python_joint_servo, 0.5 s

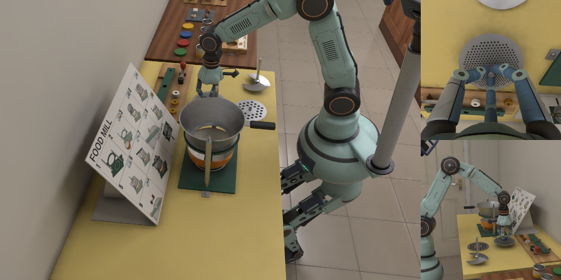R joints 28 12 107 7 51 -77, 382 -205 43, 1 0 -100, 71 70 0, 7, tips 0 -10 146, 10 5 147, -11 6 147. Torso joints 161. Base. Camera 682 814 882, -21 -67 -71, -97 26 4
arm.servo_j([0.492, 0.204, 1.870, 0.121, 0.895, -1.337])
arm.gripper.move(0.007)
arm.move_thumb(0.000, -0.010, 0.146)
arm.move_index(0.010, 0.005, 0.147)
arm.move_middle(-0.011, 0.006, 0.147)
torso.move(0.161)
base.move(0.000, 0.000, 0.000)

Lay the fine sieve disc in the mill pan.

arm.servo_j([0.471, 0.141, 1.848, 0.109, 0.977, -1.335])
arm.gripper.move(0.000)
arm.move_thumb(0.000, 0.000, 0.141)
arm.move_index(-0.004, -0.002, 0.139)
arm.move_middle(0.002, -0.001, 0.139)
